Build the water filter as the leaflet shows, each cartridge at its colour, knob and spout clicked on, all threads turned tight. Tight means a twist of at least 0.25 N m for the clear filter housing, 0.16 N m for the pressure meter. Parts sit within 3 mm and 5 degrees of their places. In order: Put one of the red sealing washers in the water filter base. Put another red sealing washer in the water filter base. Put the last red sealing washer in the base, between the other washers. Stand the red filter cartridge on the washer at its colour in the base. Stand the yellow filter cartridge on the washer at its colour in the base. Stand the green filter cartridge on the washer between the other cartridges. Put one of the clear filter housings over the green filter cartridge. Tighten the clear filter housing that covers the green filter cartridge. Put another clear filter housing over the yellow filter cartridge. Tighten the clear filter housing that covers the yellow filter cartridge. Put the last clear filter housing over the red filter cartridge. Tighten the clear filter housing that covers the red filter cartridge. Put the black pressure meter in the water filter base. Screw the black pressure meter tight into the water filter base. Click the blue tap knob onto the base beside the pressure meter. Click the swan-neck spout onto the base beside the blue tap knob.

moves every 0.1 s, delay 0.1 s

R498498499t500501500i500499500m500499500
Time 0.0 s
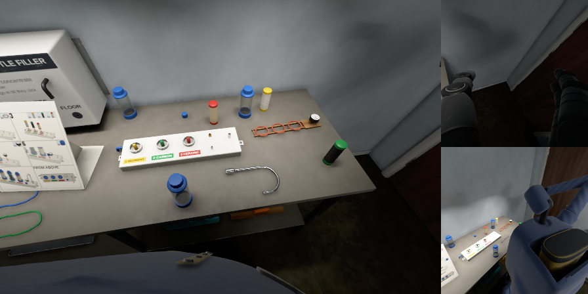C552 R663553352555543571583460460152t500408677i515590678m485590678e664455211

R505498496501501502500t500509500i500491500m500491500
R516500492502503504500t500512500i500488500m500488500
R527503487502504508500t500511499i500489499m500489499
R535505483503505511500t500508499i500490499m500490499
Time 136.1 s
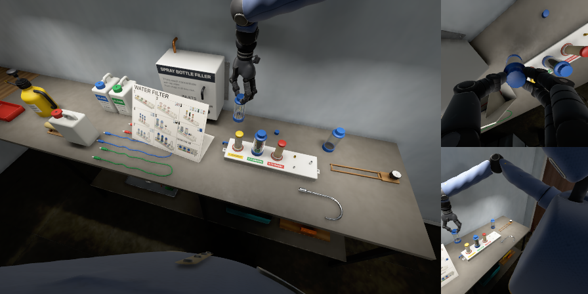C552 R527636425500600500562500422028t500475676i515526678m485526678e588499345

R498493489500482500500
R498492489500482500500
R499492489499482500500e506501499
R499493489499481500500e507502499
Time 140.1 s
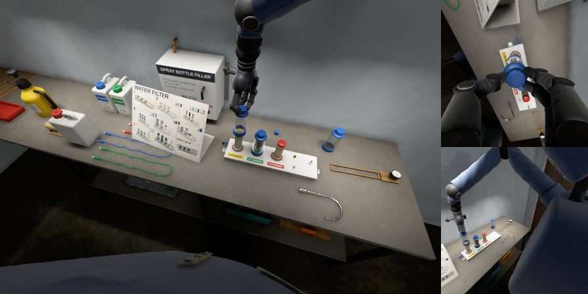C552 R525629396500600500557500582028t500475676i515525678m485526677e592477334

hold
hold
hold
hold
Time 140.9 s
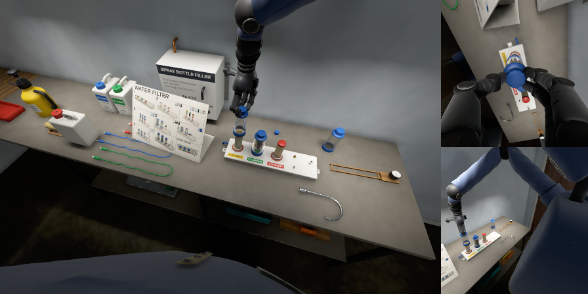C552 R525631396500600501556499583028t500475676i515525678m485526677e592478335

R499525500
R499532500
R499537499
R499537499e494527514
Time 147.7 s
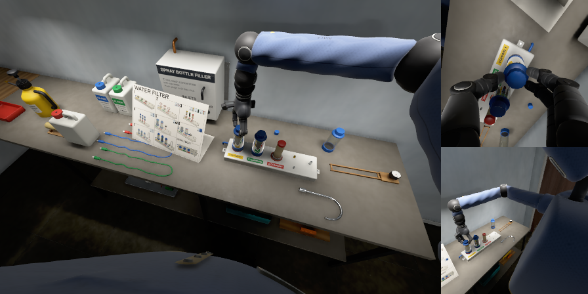C552 R526660397500600500487500599041t500469676i515533678m485532677e618554346

Rm500497500e499485501
R499499499500486500500
R500498499500465500500i500498499m500496499
R500498499500454500500i500497499m500496499e499488500
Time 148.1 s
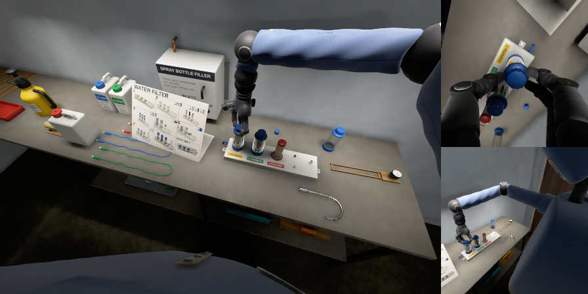C552 R526658396500600500472500596040t500469676i515532678m485532678e617548346

R500499499500451500500m500495499
R499499499499450500500e497484501
R499499499499450500500i500497499m500495499
R500499499500450499500i500497499m500494499
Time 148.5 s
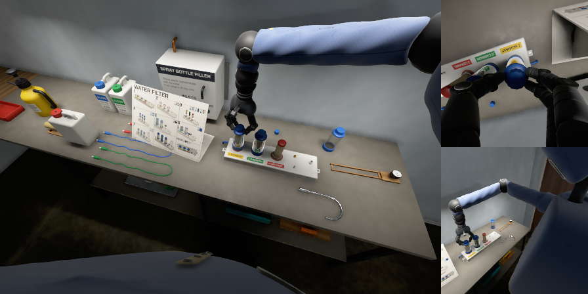C552 R526658396500600500420500560040t500469676i515531677m485532678e616541346

R500499499500450499500
R500499500500451500500e494485501
R500499500500451500500i500498500m500494499
R500498501500451500500i500500501
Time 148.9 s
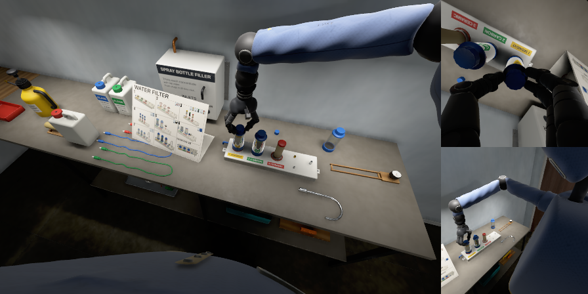C552 R526659397500600500402500480039t500469676i515530677m485531678e615535346

R500499501500451500500m500495498e491482501
R500498501500450499500i500501500m500495498
R499498500500450499500
R498498500500450500500
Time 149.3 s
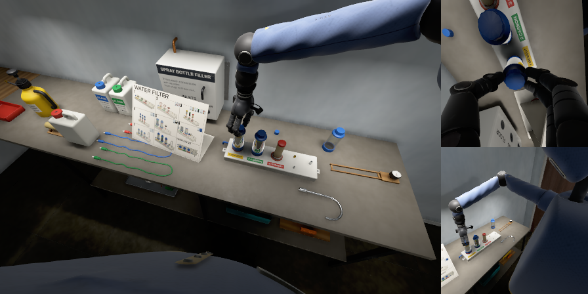C552 R526659397500600500441500419038t500469676i515530677m485530677e611527347

R499499500500451500500e491483500
R499498501501451500500
R498498501501451500500
R498499501500450500500e486481500
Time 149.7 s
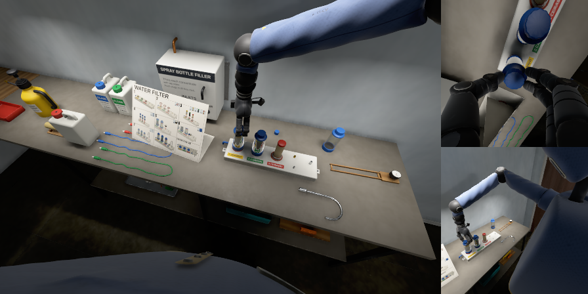C552 R526659398500600500513500401038t500469676i515530677m485529677e607519347

R498499501500449499500m500497499
R497498500500449500500
R497498500500449500500
R498498500501448500500m500497500e482480499
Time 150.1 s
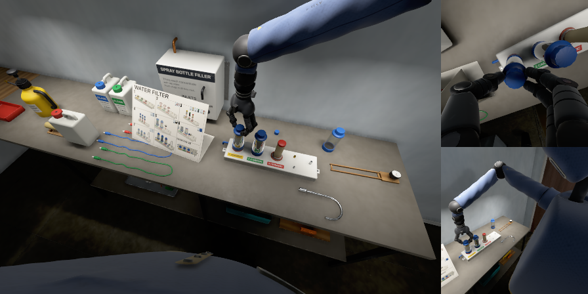C552 R526659398500600499578500437038t500469676i515530677m485529677e600510347

R498498499501448500500
R498499499500449500500
R497499499500449500500e480483498
R498498499500449500500
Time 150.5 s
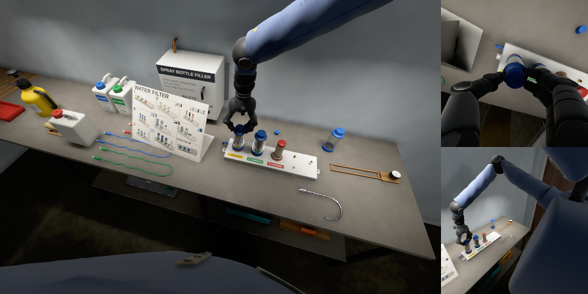C552 R525659397500600500600500501038t500469676i515530677m485529677e592501346

R498498498500449500500i500502501m500499500
R498498498500449500500t500504500m500500501e477483497
R498499498500449500500m500501501
R499498499500460500500t500504500
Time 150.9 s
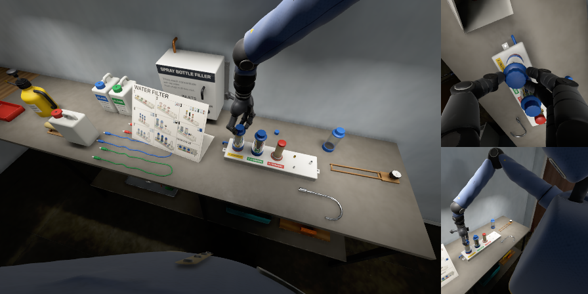C552 R525659397500600500571500571039t500470676i515531678m485531678e582492344

R500499499500481500500t500504500
R500499499t500501500
Rt500506498i500495499m500494498
Rt500513496i500489498m500488497
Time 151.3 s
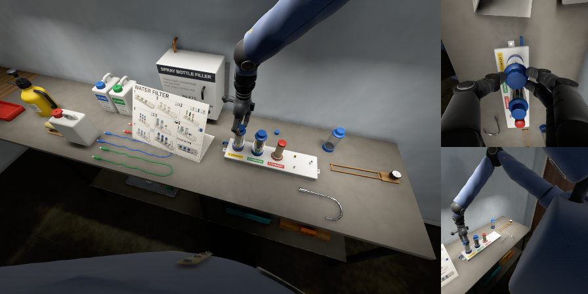C552 R526659397500600500540500591036t500473676i515532678m485531679e578488343

R499499500500512500500t500518493i500486496m500483495
R498499500500532500500t500518493
R498500500500546500500t500519493i500486496m500483495e534529507
R499500500500551501500
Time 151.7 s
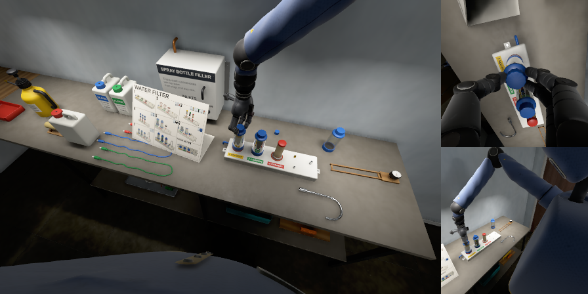C552 R526659397500600500560500580033t500474676i515530678m485531678e582491344

R500499500500552501500
R499500500499551500500
R499500500499551501500
R500500499500551501500
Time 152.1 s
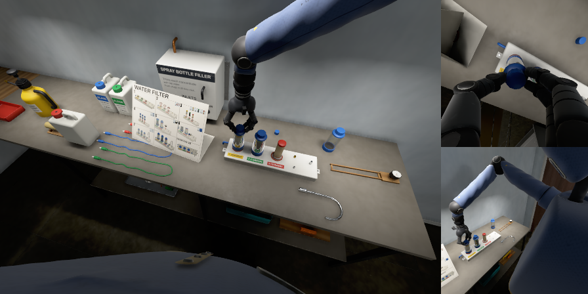C552 R525659398501600500600499506033t500474676i515530678m485531678e593502346

R500500499500552501500
R500500499500552501500
R500500499500551501500e515524502
R500500499500551501500
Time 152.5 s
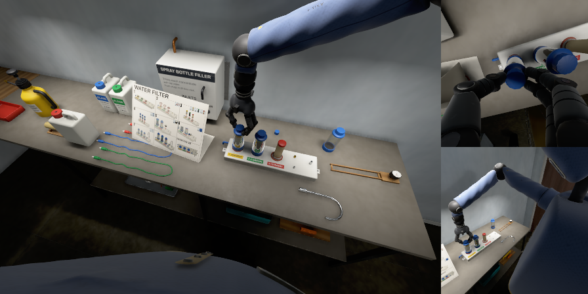C552 R526659398500600500581500441033t500474676i515530678m485530678e602513347

R500500498501551500500
R500500498501550500500e514522500
R500500498501549501500
R500500498501547500500e510518500
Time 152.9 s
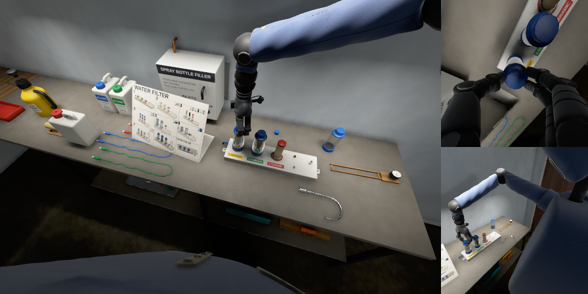C552 R526659398500600500507500400033t500474676i515529678m485530678e608521347

R500500498500545500500e505510500
R500500498501544500500
R500500497501546500500e507517500
R500500497501548500500
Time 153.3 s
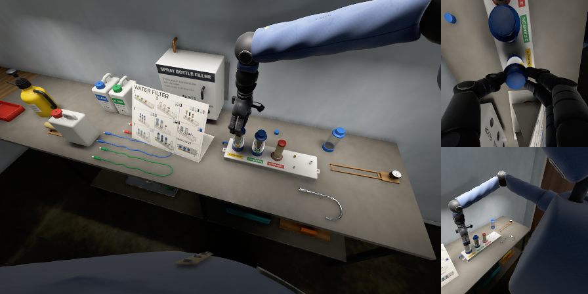C552 R527659398500600500442499419033t500474676i515529678m485530678e611527347

R499500497501549499500
R499500497500549499500e503519501
R499500497500548499500
R499500497500548499500
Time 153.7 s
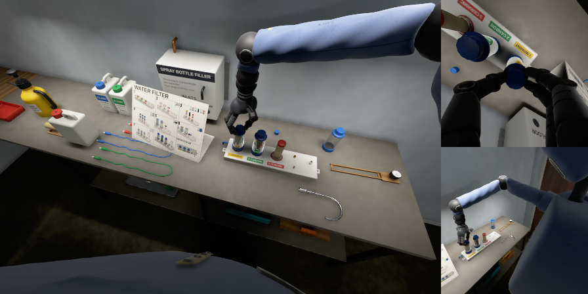C552 R526659397499600500402499480033t500474676i515530678m485531678e615535346

R499500497500549499500e503517500
R498500497500549499500
R498500498500548499500
R498500498499549498500e498515503
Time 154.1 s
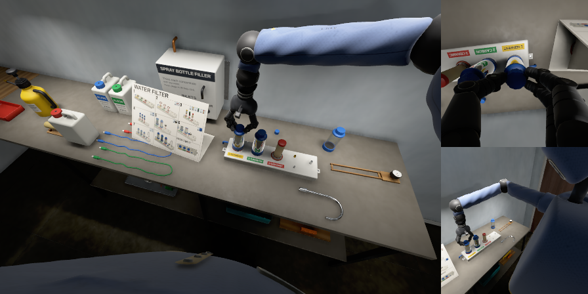C552 R526658397499600500414499551033t500475676i515530678m485531678e618542346

R498500498499549499500
R498501499499549499500
R498500499499545499500t500517493
R499500499499528499500t500511496i500489497m500487496e496505503
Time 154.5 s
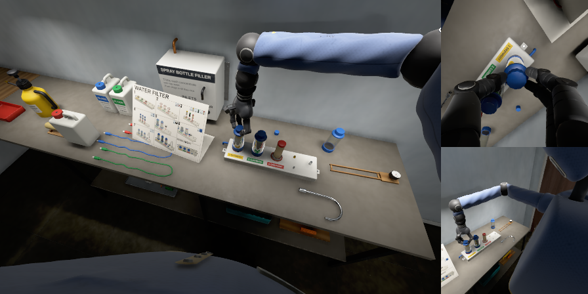C552 R526660397499600501471499596033t500475676i515531678m485531679e619550345

R499500499499510499500t500500499i500496499m500495498
Rt500492500i500501500m500500499
Rt500491501i500502500m500501500
Rt500492501
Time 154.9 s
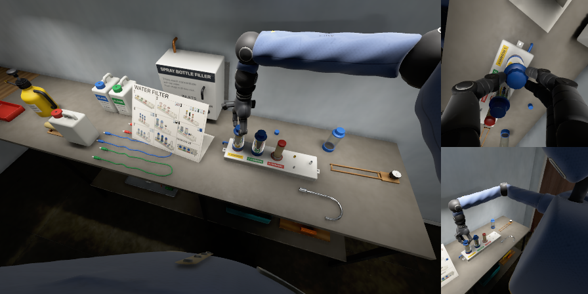C552 R526659397499600500488499599038t500470676i515531678m485532678e618550346

Rt500497500i500502500m500501500
hold
Ri500501500
Ri500499500
Ri500499500
R499499499500497500500
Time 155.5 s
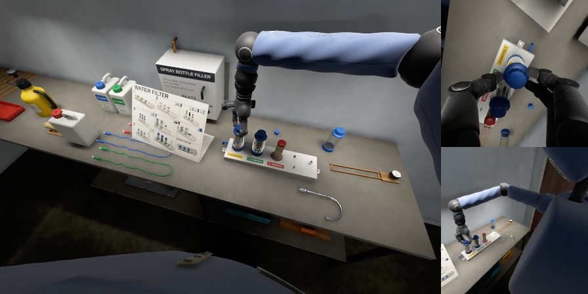C552 R526659397500600500487500599044t500466676i515533678m485532678e618550346

R499499499500481500500e497479501
R499499499500464500500e494470502
R499498499500455499500
R500499499500452500500
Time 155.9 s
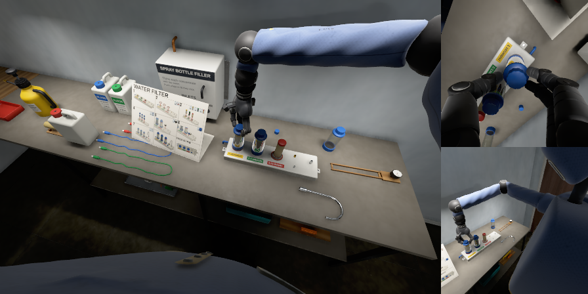C552 R526659396500600500460500592044t500466676i515533678m485533678e616542346

R500500500500451500500e498487500
R501498500500452500500
R499499499500451500500e493483501
R499499500500451500500
